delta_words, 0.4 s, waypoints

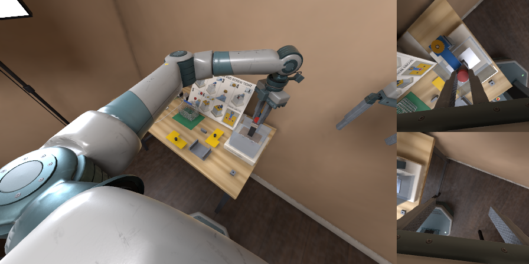R 574 360 286, 0 100 0, 88 0 -47, 128. L 277 442 435, 0 100 0, 32 0 -95, 26. Base. Head 28 51. Camera 676, 0 78 63, 100 0 0

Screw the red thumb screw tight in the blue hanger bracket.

R down 1 near 1 tipaway 0 L right 0 cw 58 close 26 B500500500
